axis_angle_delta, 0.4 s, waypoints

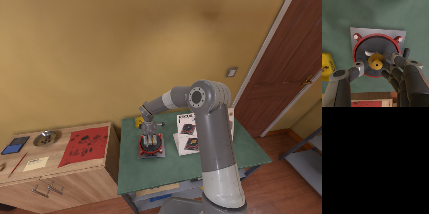R 523 315 94, 0 0 -100, -97 -22 0, 37, tips 0 -31 176, 30 29 178, 0 29 178, -30 30 178. Base. Camera 23 169 851, 74 10 -66, 14 -99 0

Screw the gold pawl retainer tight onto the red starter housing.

position: 0.0 -0.1 0.0; rotation: -0.01 0.04 -1.00 3.9; gripper: 2.4; thumb: 0.0 1.0 -0.2; index: 0.0 -0.5 -0.1; middle: 0.0 -0.7 -0.1; ring: 0.0 -0.5 -0.1
base: 0.0 0.0 0.0
